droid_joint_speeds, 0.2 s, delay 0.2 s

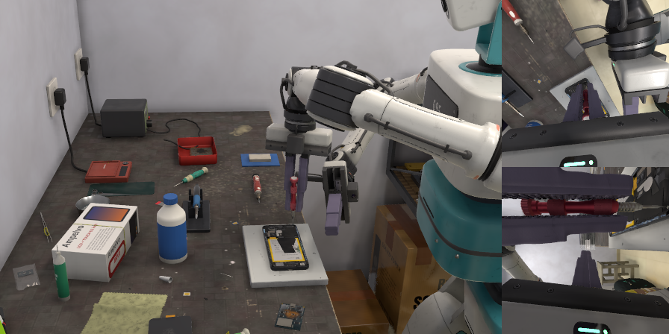R joints 31 65 -74 126 -7 22 -29, 311 -11 86, 15 99 -5, -16 -3 -99, 0. L joints 105 -17 -104 73 107 -85 162, 380 -128 74, 3 13 -99, -97 25 0, 11. Torso joints 275. Base. Camera 432 973 646, 3 -91 -41, -100 -4 1

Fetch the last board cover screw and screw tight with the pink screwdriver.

[0.00, 0.01, 0.00, 0.01, 0.00, 0.00, 0.00, 1.00, -0.04, 0.01, 0.05, 0.00, -0.06, -0.04, 0.01, 1.00, -0.002, 0.000, 0.000, 0.00]
